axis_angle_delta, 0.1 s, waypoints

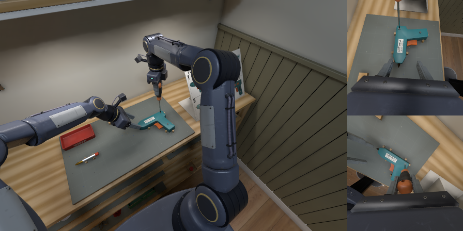R 576 -263 1010, 0 1 -100, 66 -75 -1, 33. L 533 -104 906, 4 -60 -80, -100 -7 0, 64. Base. Camera 41 -40 1488, 56 -33 -76, -50 -87 0

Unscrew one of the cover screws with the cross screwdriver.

right position: 0.0 0.0 -0.6; rotation: -0.09 0.06 0.99 4.7; gripper: 0.0
base: 0.0 0.0 0.0
